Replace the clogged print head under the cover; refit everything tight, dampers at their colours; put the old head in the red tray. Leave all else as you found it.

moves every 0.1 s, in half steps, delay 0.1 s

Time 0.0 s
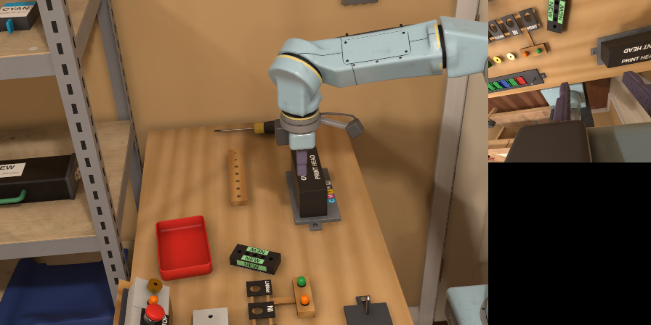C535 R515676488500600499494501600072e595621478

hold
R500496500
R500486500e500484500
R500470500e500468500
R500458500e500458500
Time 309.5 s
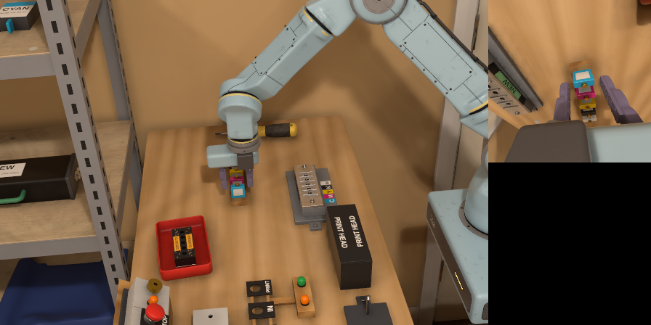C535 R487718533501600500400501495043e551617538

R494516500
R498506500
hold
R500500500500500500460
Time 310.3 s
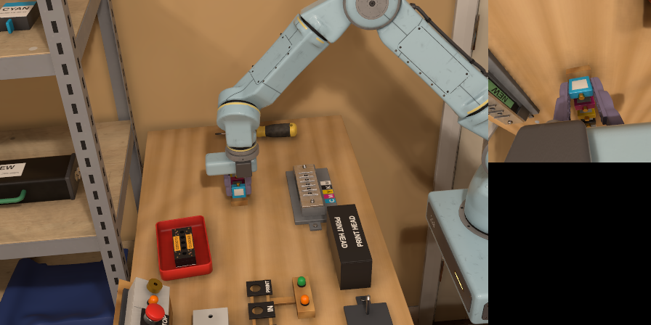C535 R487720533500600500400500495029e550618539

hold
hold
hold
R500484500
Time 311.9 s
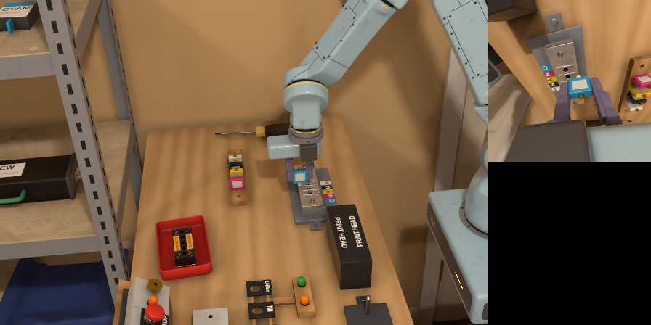C535 R523708526500600500400500495029e578598532

R516510497
R502508500
hold
hold
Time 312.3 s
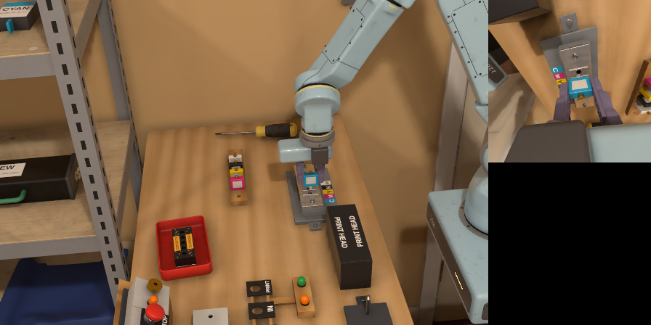C535 R525709526500600500400500495029e578597532

hold
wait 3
R498506498502500500500
R498510496506500502500
R498514496
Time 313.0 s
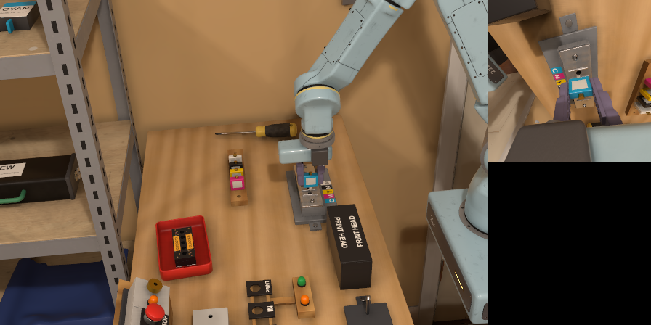C535 R524710525500600502400500495029e577598531

R500516498502500500500
R500516502
R500512500
R500510500496500500500
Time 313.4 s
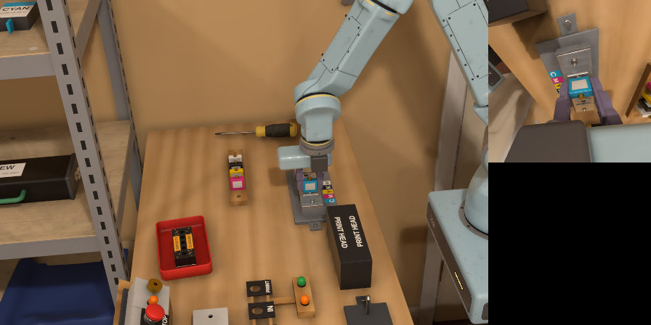C535 R524714525500600503400500495029e574599531

R500506500494500500500
hold
R498502498498500500500
hold
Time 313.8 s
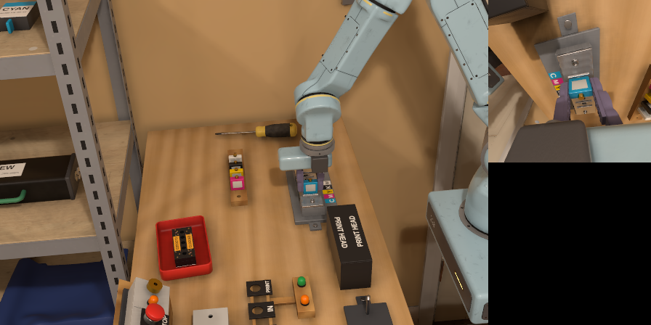C535 R524714526500600501400500495029e574599532

hold
R500508498
R500516498
R500524498
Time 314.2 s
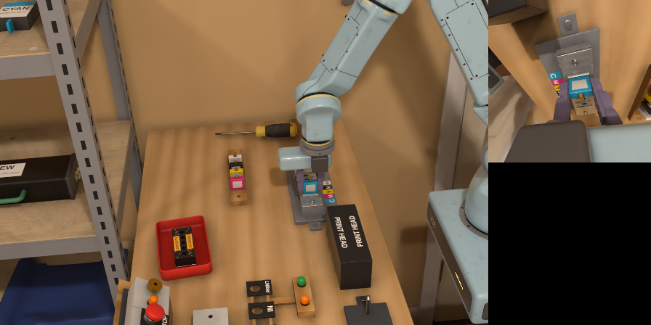C535 R524714526499600500400499495029e574599532

R500530498
R500530498
hold
R500520498
R500510498
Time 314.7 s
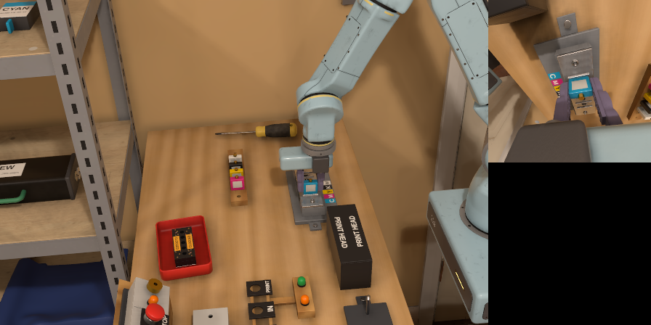C535 R524714526498600500400498495029e574599532

R500504498
R500498498
hold
hold
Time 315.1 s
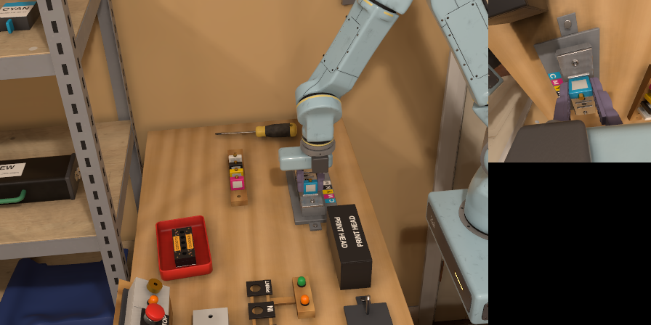C535 R524714526499600501400499495029e574599532

R500498498498500498513
hold
hold
hold
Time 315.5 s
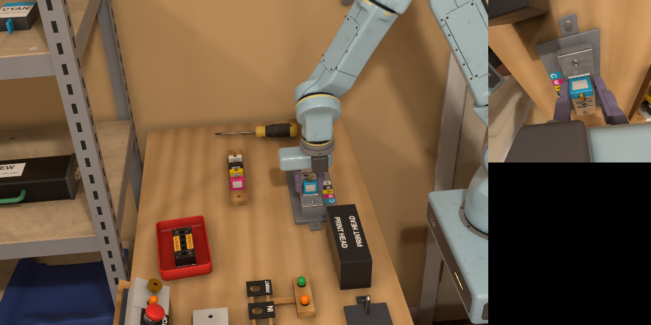C535 R525714525500600500400500495042e574599533

hold
R502498500
R506496502
R506486502
R502474500
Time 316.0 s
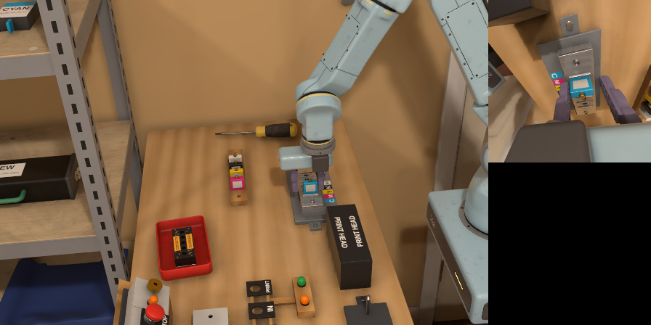C535 R525713526500600500400500495042e576599532

R496462500
R488458505
R459470517
R428488529
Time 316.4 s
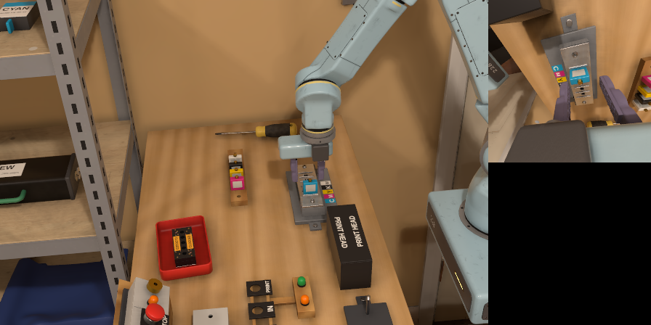C535 R523705526500600500400500495042e579597532

R412502534
R410506534
R412508534502500500500
R414512535
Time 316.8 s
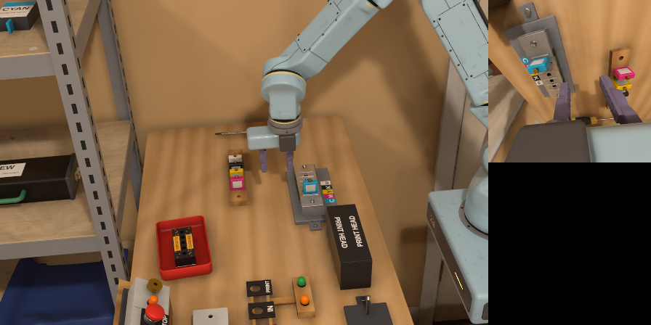C535 R502705534500600500400500495042e566605538

R422514533
R430514528
R455516517
R482516505
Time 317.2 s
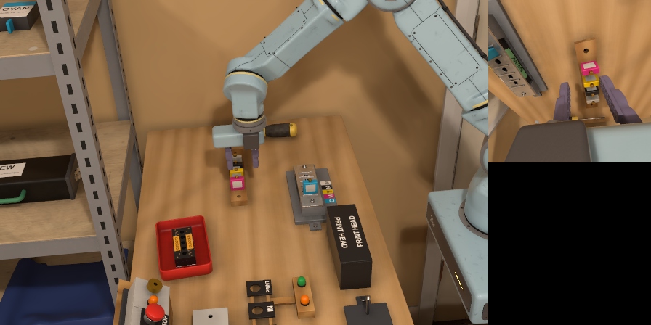C535 R488708540500600500400500495042e556614542

R498510500
hold
hold
hold
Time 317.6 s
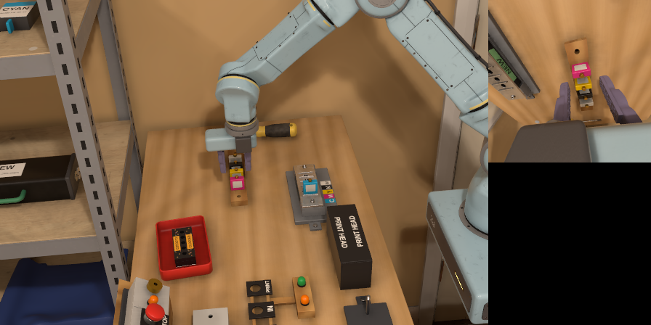C535 R487710540500600500400500495042e555614542

hold
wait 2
R500526500
R500548500
R496550498
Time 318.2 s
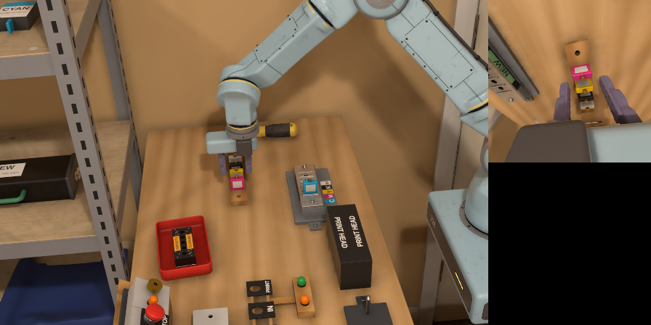C535 R487716540500600500400500495042e553616542

R492534499
R494518500
hold
hold
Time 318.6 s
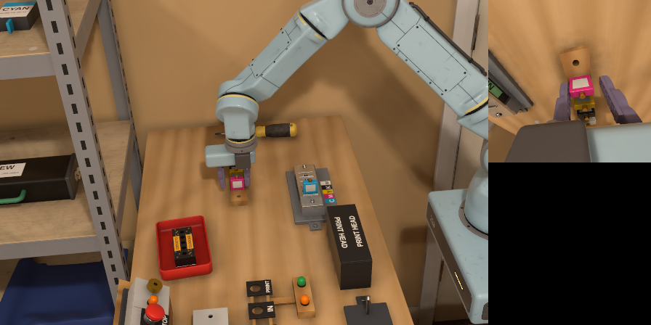C535 R486720540500600500400500495042e550619543

R500498500500500500460
R500500500500500500460
R500500500500500500460
hold
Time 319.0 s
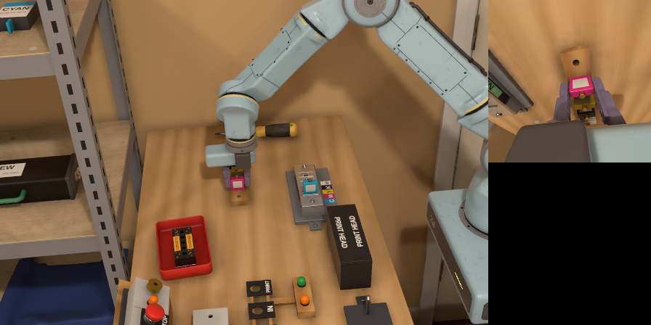C535 R486720540500600500400500495030e550619543

hold
hold
hold
hold
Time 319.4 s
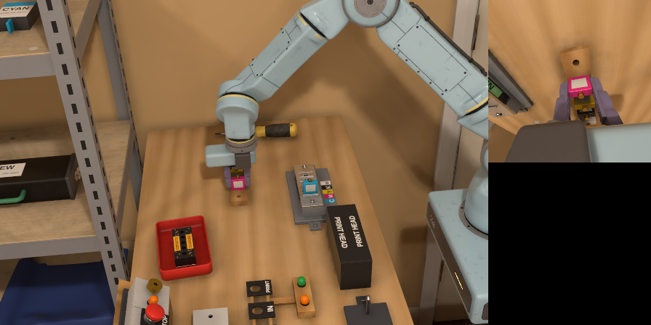C535 R486720540500600500400500495029e550619543

R500484500
R500468500
R504450498
R512444497
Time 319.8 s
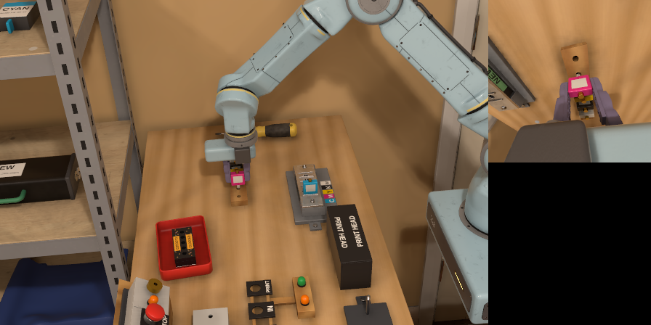C535 R487713540500600500400500495029e553616542

R541458489
R571480482
R587492477
R591498476
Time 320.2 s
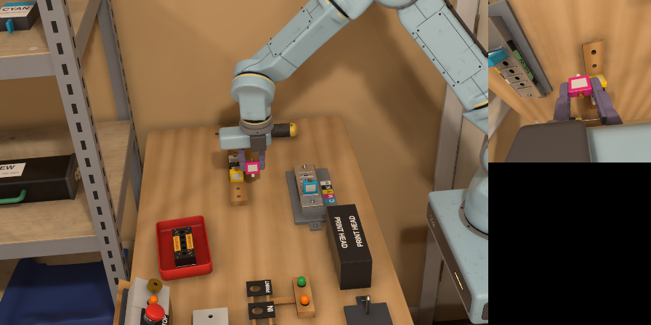C535 R500707536500600500400500495029e564607539

R593500476
R589500476
R581500479
R567502482
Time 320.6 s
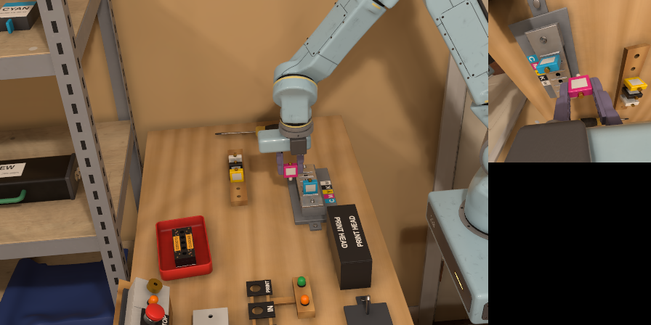C535 R519708531500600500400500495029e576599535

R539508490
R518510495
R504508500
hold
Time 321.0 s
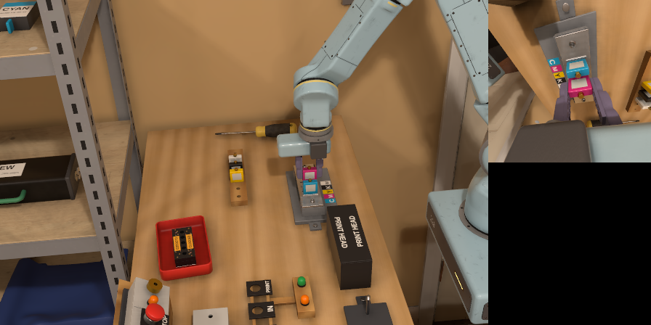C535 R525709530500600500400500495029e578598534

hold
R498500500
hold
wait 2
R498506498504500502500
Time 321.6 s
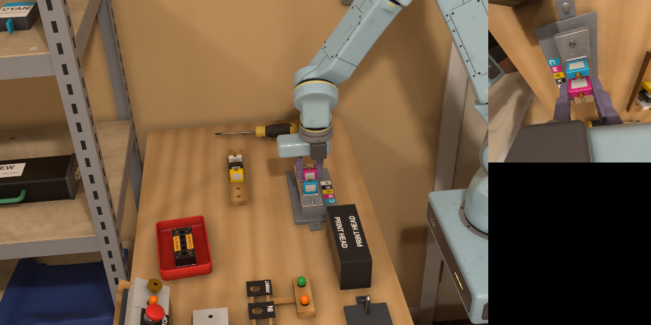C535 R524709530500600500400500495029e578598534

R496510496508500501500
R498514496
R500516498
R500516500
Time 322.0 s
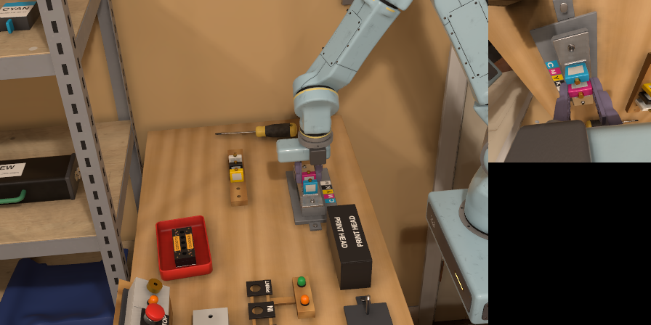C535 R524712530500600504400500495029e576599532

R500512500
R500508500496500500500
R500508500492500499500
hold
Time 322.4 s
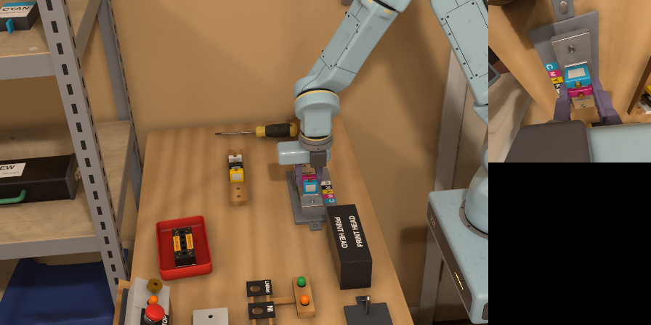C535 R524714530500600501400500495029e575599534

hold
hold
R498508498
R500516498
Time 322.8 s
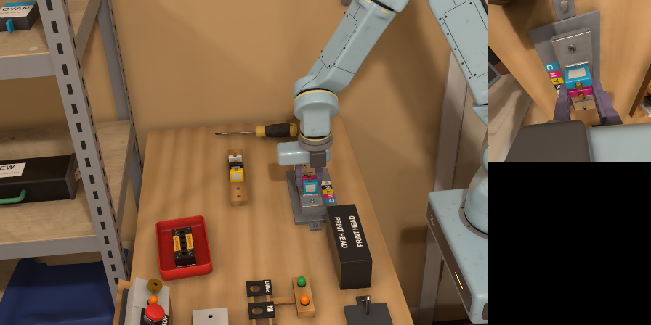C535 R524714530500600501400500495029e574600534

R500524498498500500500
R500530498
R500530498
R500528498
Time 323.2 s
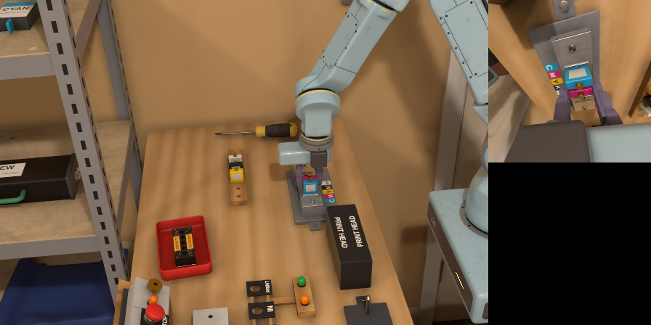C535 R524714530498600501400498495029e574600535

R500520498
R500510498
R500502498
R500498498
hold
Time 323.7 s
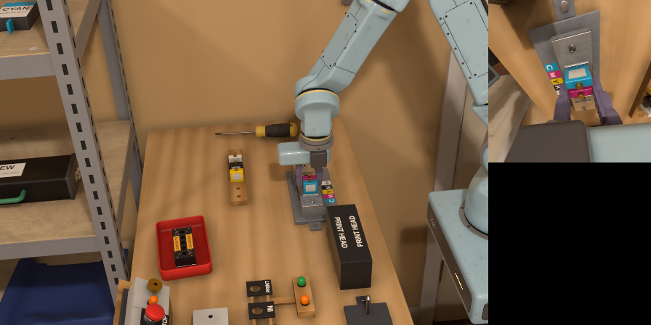C535 R524714530499600500400499495029e575600535

hold
R500498498500500498513
hold
hold
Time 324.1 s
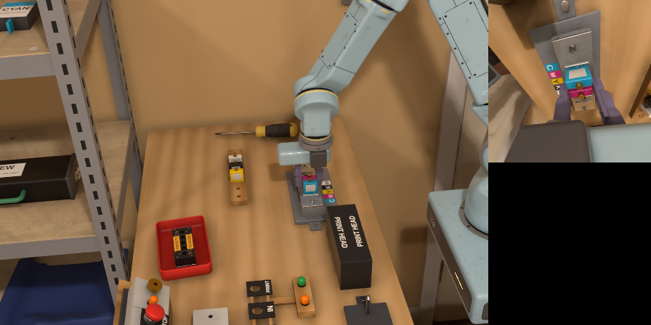C535 R524714530500600500400500495041e575600535

hold
R500498500
R504498500
R506490500
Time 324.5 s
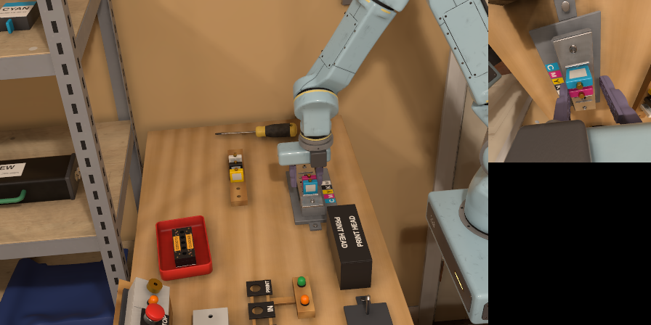C535 R525714530500600500400500495042e575599535

R504480500
R498468500
R494458502
R475462514
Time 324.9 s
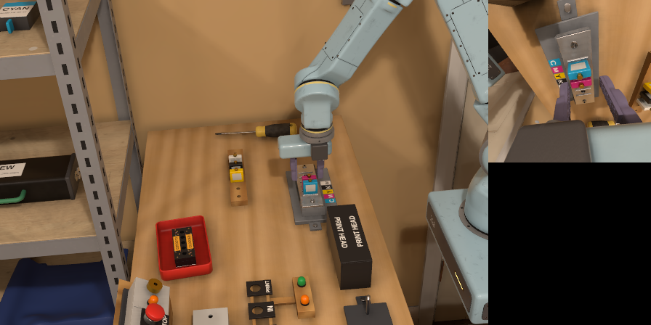C535 R524706530500600500400500495042e580597534

R442480528
R416496537
R410506540
R412508540
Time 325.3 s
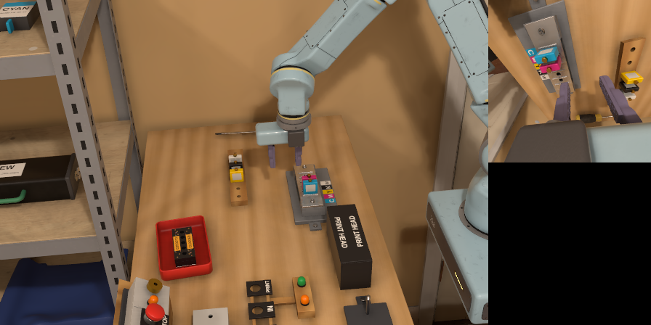C535 R509705537501600500400501495042e571602539

R412510540
R416512539
R422514537
R444514528
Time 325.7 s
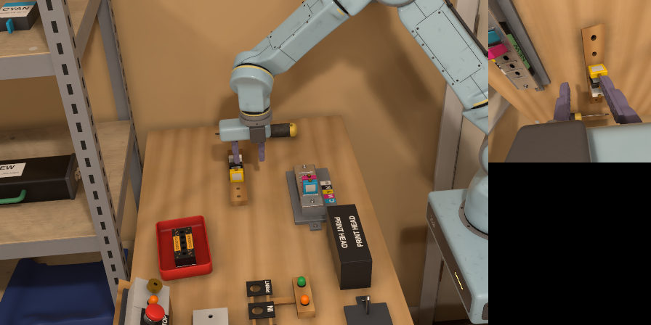C535 R491707546501600500400501495042e559612544

R473516512
R492512502
R498506500
R500502500
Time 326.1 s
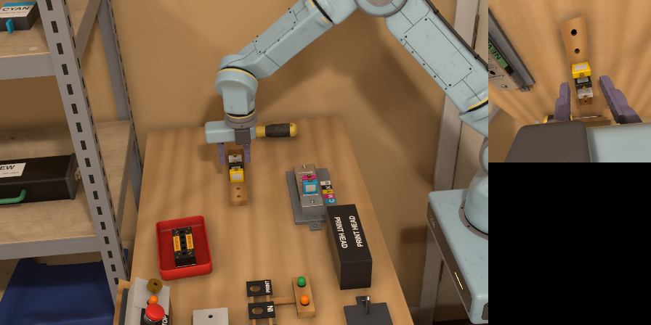C535 R487710547500600500400500495042e555615545

hold
hold
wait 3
R500526500
R500550500
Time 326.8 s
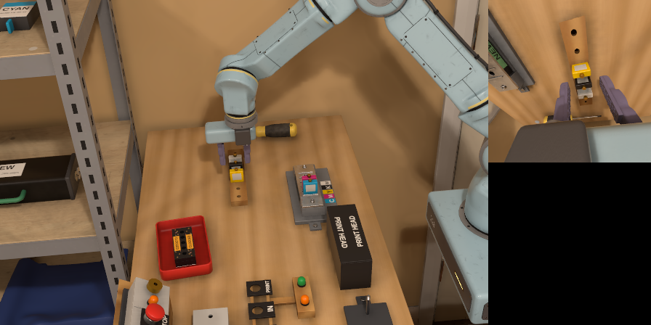C535 R487713547500600500400500495042e555616546

R496552500
R492534501
R494518498
hold
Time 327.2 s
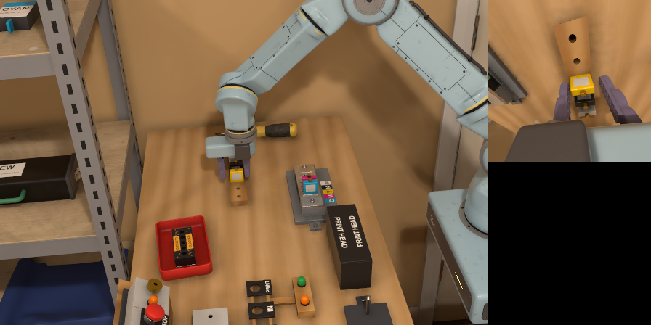C535 R486720547501600500400501495042e551620546

hold
R500500502500500500460
R500500502500500500460
R500500500500500500460
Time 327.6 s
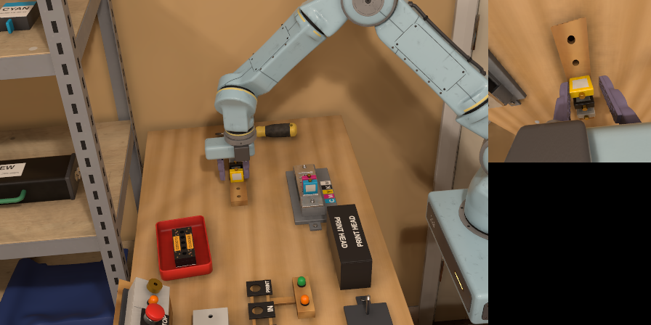C535 R486720547500600500400500495030e551620547

hold
hold
hold
hold
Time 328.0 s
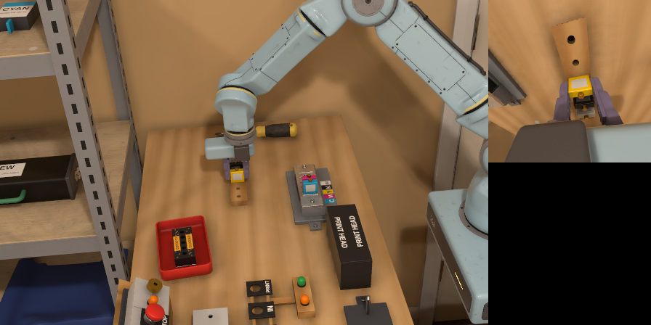C535 R486720547500600500400500495029e551620546

hold
R500486500
R500468500
R504448500
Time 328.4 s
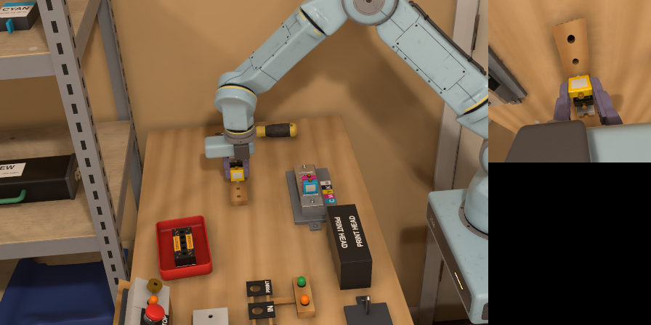C535 R486716547500600500400500495029e552619546

R512442497
R541458485
R572480473500500500500
R590494468
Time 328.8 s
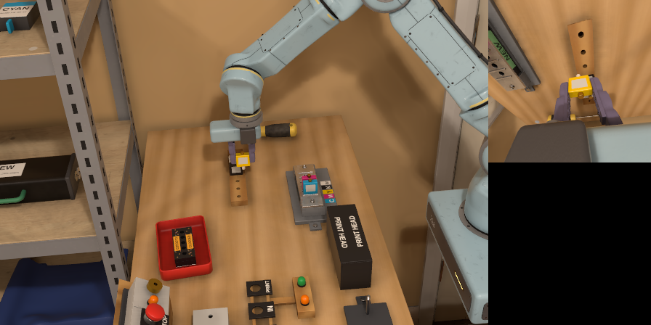C535 R495708544500600500400500495029e561610543

R590498470
R590500470
R590498468
R580500471
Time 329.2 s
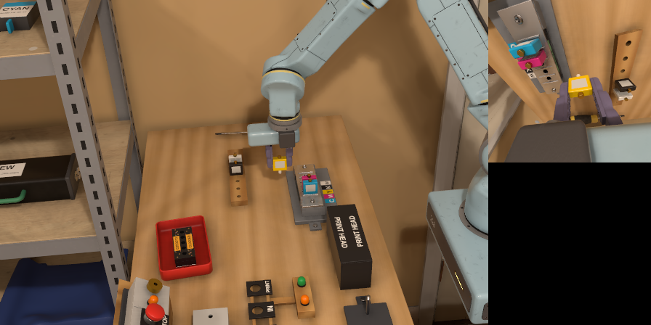C535 R514707537500600500400500495029e574601538

R569504476
R543508485
R518510495
R502508500
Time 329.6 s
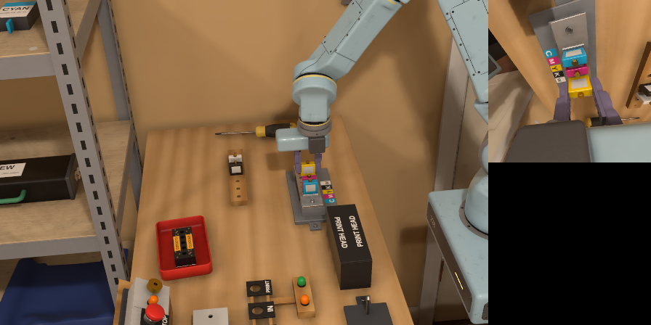C535 R524709534500600500400500495029e579598536

hold
hold
hold
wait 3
R498506498504500502500
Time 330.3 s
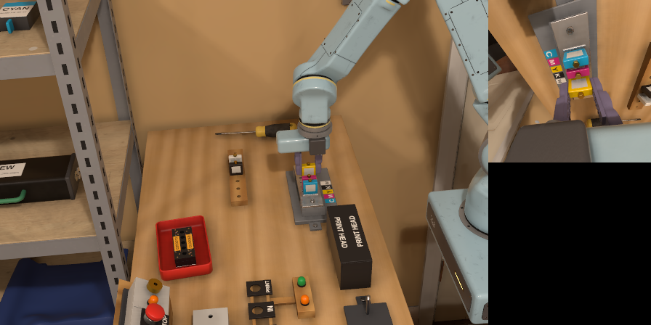C535 R524709534500600500400500495029e578598536

R496510494508500501500
R498514496
R500516500
R500514500
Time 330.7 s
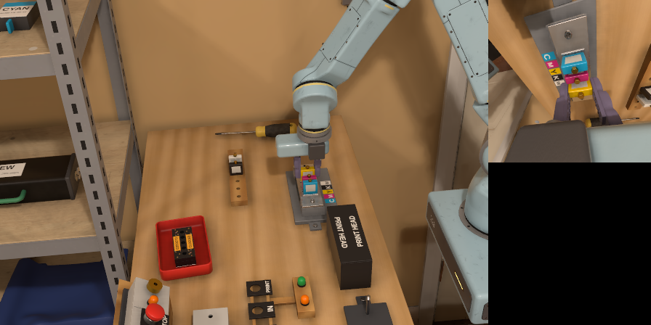C535 R524712533500600504400500495029e576599535

R500512498
R500508500496500500500
R500508500492500499500
hold
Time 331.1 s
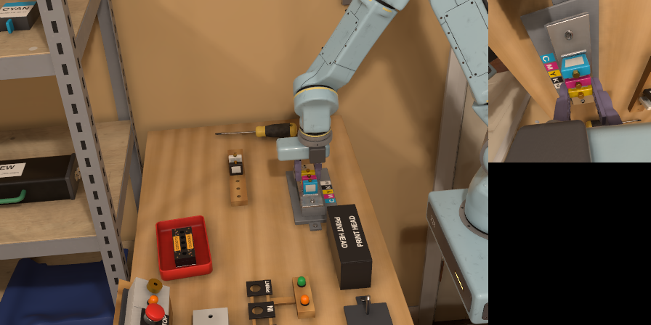C535 R524713534499600501400499495029e575599536

hold
R498502498498500500500
hold
hold
